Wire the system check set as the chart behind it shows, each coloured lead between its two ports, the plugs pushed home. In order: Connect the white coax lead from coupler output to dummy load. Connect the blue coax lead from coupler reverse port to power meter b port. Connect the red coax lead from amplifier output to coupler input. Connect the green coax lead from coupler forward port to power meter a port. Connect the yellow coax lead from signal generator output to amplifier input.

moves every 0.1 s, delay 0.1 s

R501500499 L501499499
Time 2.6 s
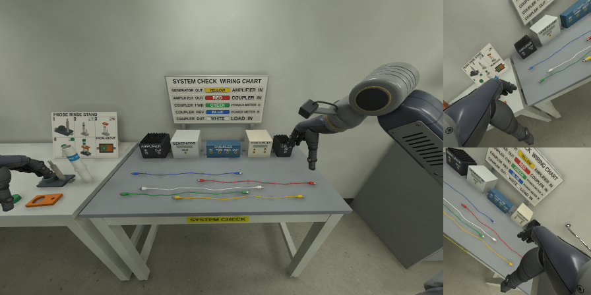C532 R561565343500600500489500599096t515488623i521606624m504606625r487607622l472604602e619556278 L368580322501600500511500401096t515512623i521394624m504394625r487393622l472396602e373575234 E494532

Lm500502500
Li498500500m500519499r500511501l500502501
Li496500500m500544485r500542494l502524507
Li495500500m502555462r502563467l506554496
Lm502541456r503551448l507561468
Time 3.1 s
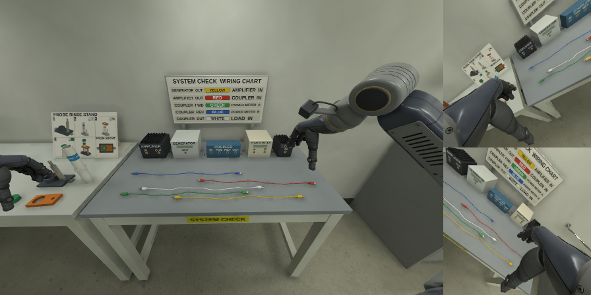C532 R562565343500600500489500599096t515488623i521606624m504606625r487607622l472604602e619556278 L368580322501600500511500401086t515512623i518395624m504428617r487423620l473411608e373575234 E494532

Li498500500m502518469l505539455
Ll501511465
R500499499 Lm500501494l500500486
Lm500500495r500499495l501500495
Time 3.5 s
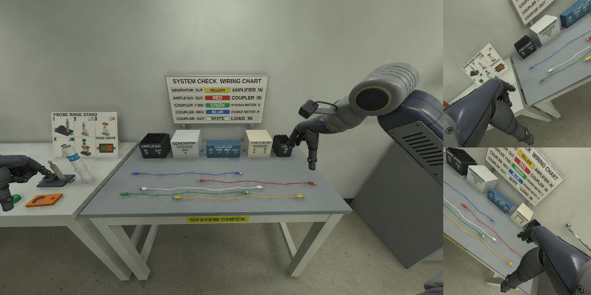C532 R562565343500600500489500599096t515488623i521606624m504606625r487607622l472604602e619556278 L368580322500600500511500401071t515512623i516395624m506457578r490461571l478462564e373575234 E494532

Rm500498500 Ll501499496
Ri498500500m500481499r500489501l500498501 Lr500500498l501500498
Ri496500500m500456485r500458494l502476507 Lr500500499l500499499
Ri495500500m502445462r502437467l506446496
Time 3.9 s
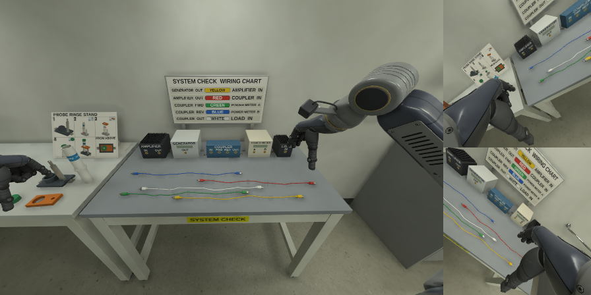C532 R561565343500600500489500599096t515488623i520606624m504594625r487599622l472602603e619555278 L368580322501600500511500401072t515512623i515395624m506457574r490460567l479462560e373575234 E494532

Rm502459456r503449447l507439468
Ri498500500m502482469r502477457l505461455
Rl501489465
Rm500499494r500500496l500500486
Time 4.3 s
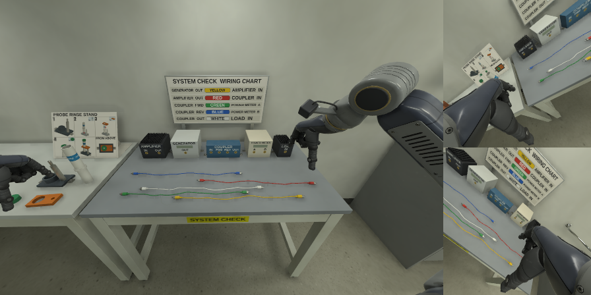C532 R561565343500600500489500599071t515488623i516605624m506544580r490539572l479537570e619555278 L368580322501600500511500401072t515512623i515395624m506457574r490460566l479461560e373575234 E494532

Rm500500495r500500498l501500497
R502501499r500500498l501500498
R504506500500501498500r500500498
R509514503500502495500r500500498e501508501
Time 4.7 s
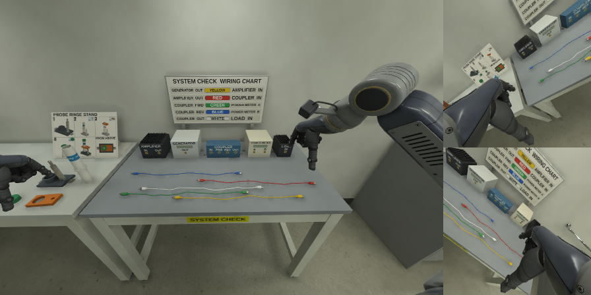C532 R562566343501600500490500599072t515488623i515605624m506543574r490539569l479538562e619556278 L368580322501600500511500401072t515512623i515395624m506457574r490460566l479461560e373575234 E494532

R514524505500503491500r500500498l500500498e500515504
R518532506499503488500e499520506
R520538506499503486500e499524505
R521542505499502483500r500501499l500501499e498528505 Le500500502
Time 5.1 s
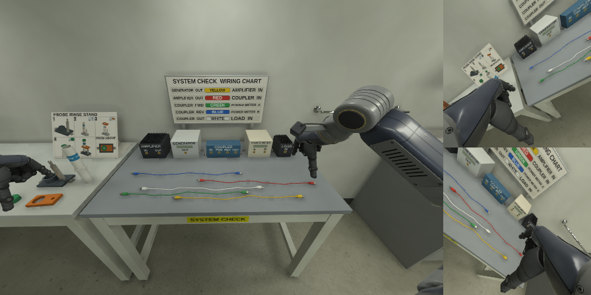C532 R569577345515599498494503600072t515488623i515605624m506543574r490539567l479538560e619561279 L368580322500600500511500401072t515512623i515395624m506457574r490460566l479461560e373575234 E494532

R519543502500502481500e497531505
R515542499501501480500e496532504
R511540496501499480500e493533504
R507535495501498481500e493531503
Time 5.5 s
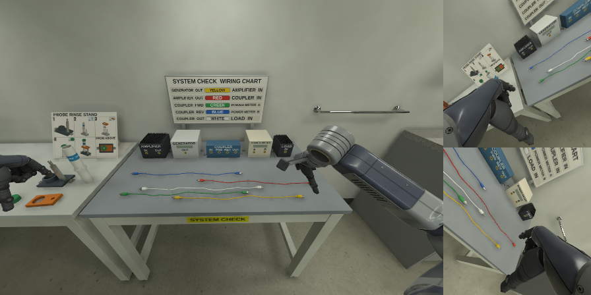C532 R578598346545589498496504600072t515488623i515606624m506543574r490540566l479539559e617578281 L368580322501600500511500401072t515512623i515395624m506457574r490460566l479461560e373575234 E494532

R502530493502497483500e491531502
R498525492502497485500e490531502
R496519492503496487500e489526501
R494514492503496490500e492522499
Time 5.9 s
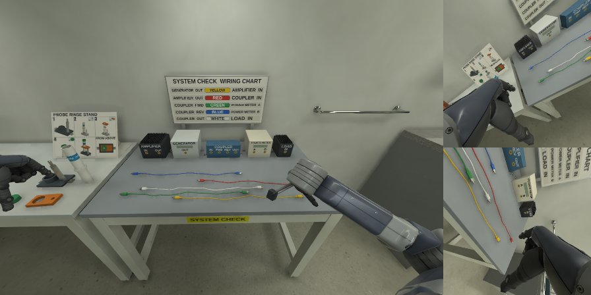C532 R578609343564577503492502600072t515488623i515606624m506543574r490540566l479539559e613591281 L368580322501600500511500401072t515512623i515395624m506457574r490460566l479461560e373575234 E494532

R494510493503497493500e493517499
R495506494502498495500e495511500
R498503496501499497500e497505501
Re498502501
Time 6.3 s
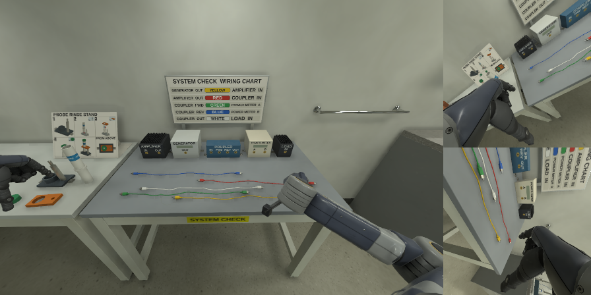C532 R576611341570571508489500599072t515488623i515606624m506543574r490540566l479539559e611596281 L368580322501600500511500401072t515512623i515395624m506457574r490460566l479461560e373575234 E494532

hold
hold
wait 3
R501499498
hold
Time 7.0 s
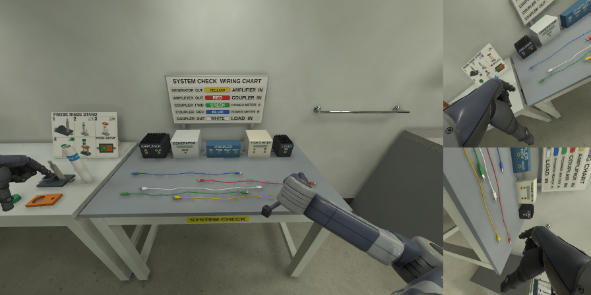C532 R576611341570571508489500599072t515488623i515606624m506543574r490540566l479539559e611596281 L368580322501600500511500401072t515512623i515395624m506457574r490460566l479461560e373575234 E494532

hold
hold
R498499500t500508501i500492501 L508503501500500503500t500492501i500508501
R495498502t500512501i500489501 L518507503500500507500t500488501i500511501
R491498503t500512501i500487501 L530512506499500511500t500488501i500513501
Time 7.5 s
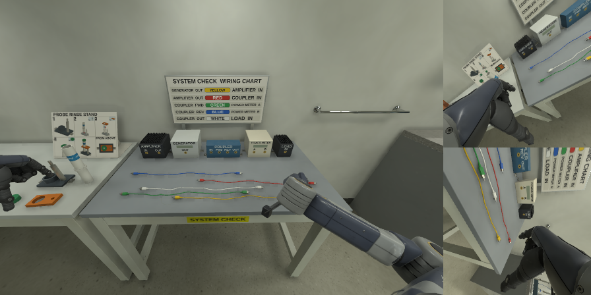C532 R576611341570571508489500599069t515490624i515603624m506543574r490540566l479539559e611596281 L369581322499600500511500401069t515510624i515397624m506457574r490460566l479461560e373575234 E494532

R488497504t500510497i499487491 L540516509498500515500t500490497i499513491e500497508
R484496505t500511491i500486485 L546520510498500517500t500489491i500514485e500493514
R480495507t501513483i501488483 L548521510498500518500t501486483i501512483e501490523
R477495508t501510485i502490490 L549521511498500519500i502510490e503486534
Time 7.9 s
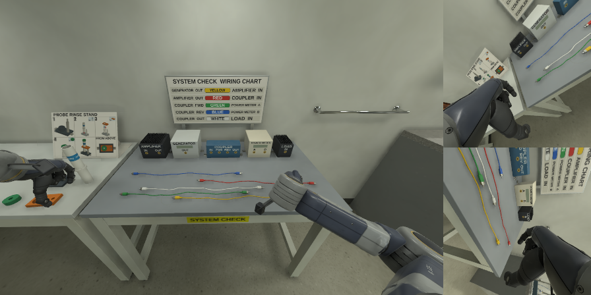C532 R570610343570571508489500599042t515506621i515583617m506543574r490540566l479539559e607596287 L384588326478598497511500401042t515494621i515417617m506457574r490460566l479461560e373575238 E494532

R476494508t500511491i501490497 L549521511498500519500t500489491i501510497e506484543
R477495508t500511497i501490500e483484524 L549522511498501518500t500489497i501510500e511486551
R478495507t501511499i500495500e488474523 L549522510498500518500t501490499i500505500e519487559
R482495506t501504500i500499500e488474519 L547521510499500518500t501496500i500501500e527489562
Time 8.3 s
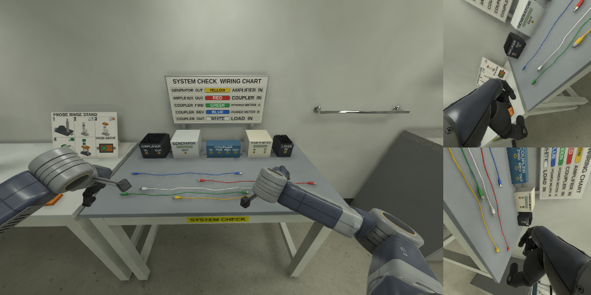C532 R560608347570571508489500599021t516520607i517570608m506543574r490540566l479539559e599592298 L404597331452587494511500401021t516479607i517430608m506457574r490460566l479461560e376569255 E494532

R486496504500500500500t500501499i501496498m500500499r500500499l500500499e490482514 L544519509499500517500t500499498i501504498m500500499r500500499l500500498e532492560
R490497503t499496500i500498500m500500501r500501500l500500501e492489509 L533514507499500512500t499504500i500502500m500500501r500500499l500500499e530489545
R493498501t500502500m500500501r500500501l500500501e495493506 L522509504499500508500t500498500m500500501r499500500e522486530
Rt500503499i500497499m500501500r500500499l501500500 L511505501499500504500t500499500i500501500m500500501r500500501e513489515
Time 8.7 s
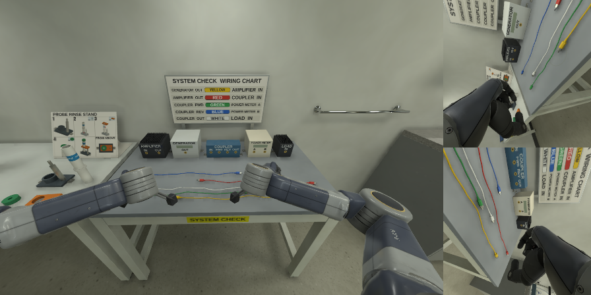C532 R553606349570571507489500599015t517525606i518566607m506543573r490540566l478539559e595583304 L421605335432573493511501401015t517475606i518434607m506457573r490460566l479461559e388564279 E494532

R499499499t501510497i501491496m500500497r500500497l501500498 Lt501491497i501508496m500500498r500500498l500500499e505496505
Rt500501500i500499500m500501500r500500499l501500500 Lt500499499i500502499m500499500r501500500l500500501
Rt500499501i499503502m500500501r500500501l500500501 Lt501495499i501505499m500499498r500500498l500500499
Rm500500502 Lt500502502i499496503m500500501r500500501l500500501
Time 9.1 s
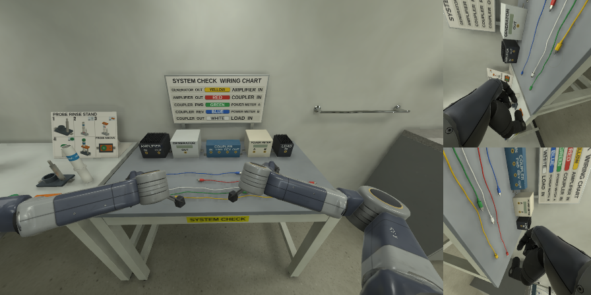C532 R552606350570571508489500599007t517531605i518561605m506543572r490540564l479539558e594582305 L424606335430571492511500401008t517470605i518438605m506457573r490460565l479461559e392560283 E494532

L500499499m500500501
Li499496501
L500499498t500501500
hold
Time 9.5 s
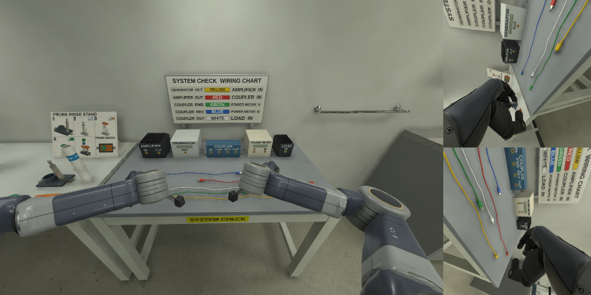C532 R552606350570571508489500599012t517528606i517566608m506543574r490540566l479539560e594582305 L424606335430571492511500401011t517472607i517435608m506457574r490460566l478461560e391560282 E494532

hold
L500499499
hold
B503502499
B512506496
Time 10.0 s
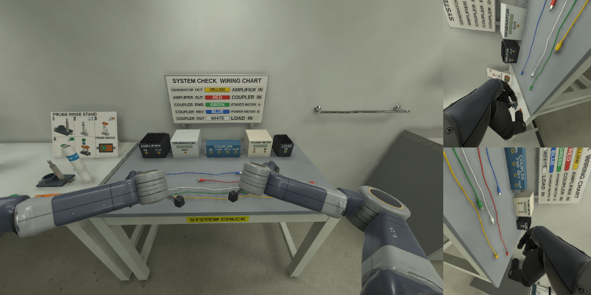C532 R552606350570571508489500599012t517528606i517566608m506543574r490540566l479539560e594582305 L424606335430571492511500401012t517472606i517434608m506456574r490460566l478461560e391560282 E494532

B524512491
B535518487
B543522485
B548524483
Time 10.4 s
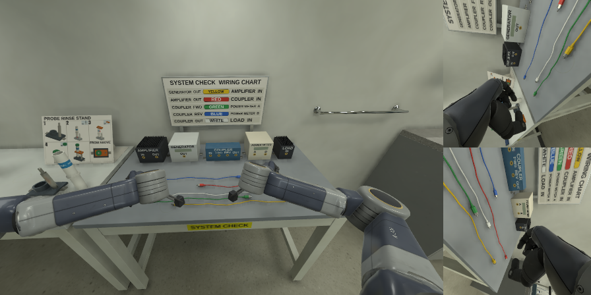C532 R552606351570571508489500599012t517527606i517566608m506543574r490540566l479539560e595582304 L424605336430571492511500401012t517472606i517434608m506456574r490460566l478461560e392561280 E494532

B548524483
B545523484
B539520486
B530515489
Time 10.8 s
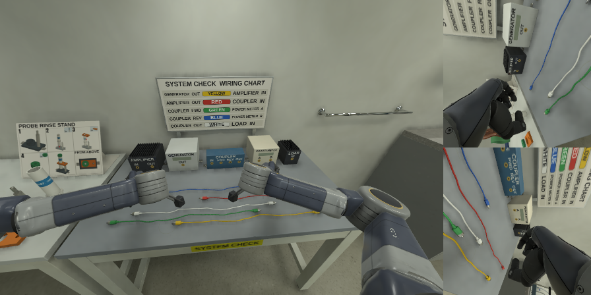C532 R552606349570571508489500599012t517527606i517566608m506543574r490540566l479539560e595582304 L424606335430571492511500401012t517472606i517434608m506456574r490460566l478461560e392560281 E494532

B518509493
hold
hold
hold
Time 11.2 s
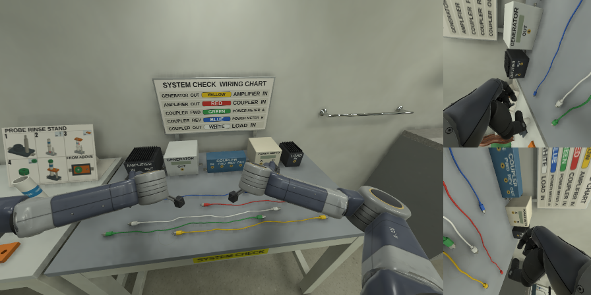C533 R553606349570571507489500599012t517528606i517566608m506543574r490540566l479539560e595582304 L424606334430571492511500401012t517472606i517434608m506456574r490460566l478461560e392560281 E494532

hold
hold
hold
hold
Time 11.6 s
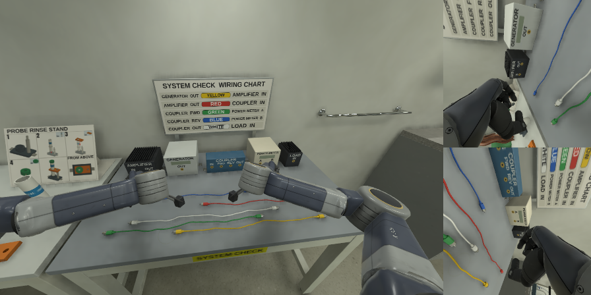C532 R552606350570571508489500599012t517527606i517566608m506543574r490540566l479539560e594582305 L424606335430571492511500401012t517472606i517434608m506456574r490460566l478461560e391560282 E494532

hold
hold
hold
E502504
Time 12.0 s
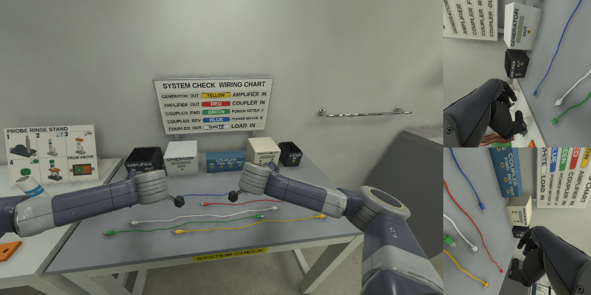C532 R552606350570571508489500599012t517527606i517566608m506543574r490540566l479539560e594582305 L424605335430571492511500401012t517472606i517434608m506456574r490460566l478461560e391560282 E494532

E510519
E521539
E527549
E522540
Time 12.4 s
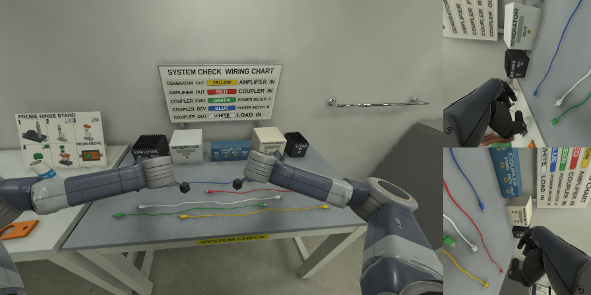C538 R559604348571571504494500600012t517527606i517566608m506543574r490540566l479539560e598580301 L430603340429571496506500400012t517472606i517434608m506456574r490460566l478461560e394558289 E497538

hold
hold
hold
hold
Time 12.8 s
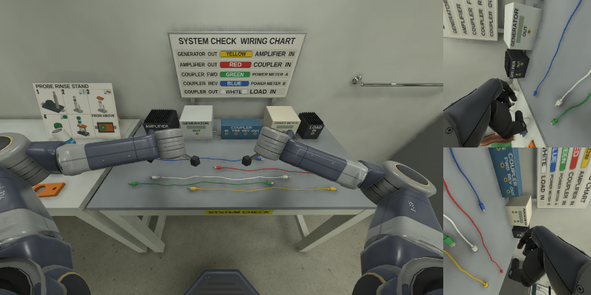C544 R566601345571571500500500600012t517528606i517566608m506543574r490540566l479539560e602577295 L436601345429571500500500400012t517472606i517434608m506456574r490460566l478461560e398556296 E500544

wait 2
R503507499 L497507499
R506516499 L494516500
R510526500 L490527500
R512535500 L486535501
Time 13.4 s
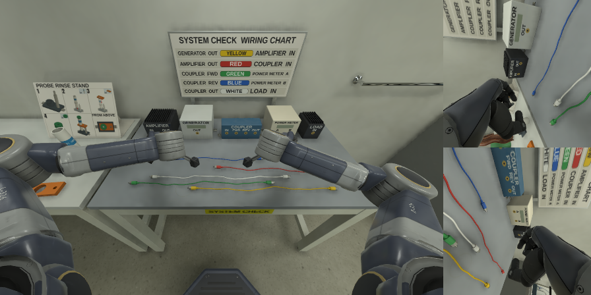C544 R568606345571571500500500600012t517527606i517566608m506543574r490540566l479539560e604581292 L435606345429571500500500400012t517472606i517434608m506456574r490460566l478461560e397559295 E500544

R514539500e510515483 L485539501e492516492
R514538500e510513483 L485539501e493514493
R513532500e507512486 L488533500
R509524499e505510489 L491524499
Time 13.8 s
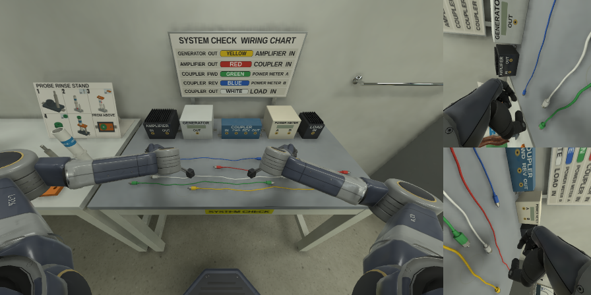C544 R573621346571571499501500600012t517527606i517566608m506543574r490540566l479539560e608586287 L429621346429571500500500400012t517472606i517434608m506456574r490460566l478461560e394565292 E500544

R505514499 L495513499
R502505500 L497505499
L499501499
R500499499
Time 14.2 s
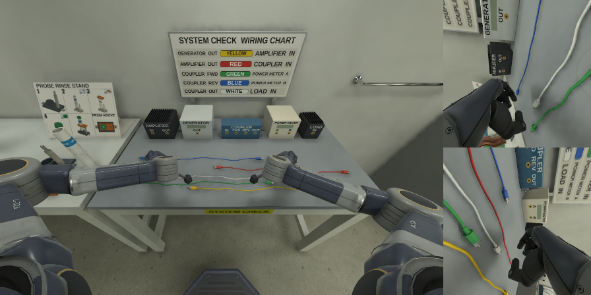C544 R575628346571571500500500600012t517527606i517566608m506543574r490540566l479539560e609589284 L426628346429571500500500400012t517472606i517434608m506456574r490460566l478461560e393568291 E500544

hold
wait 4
R499499499
hold
hold
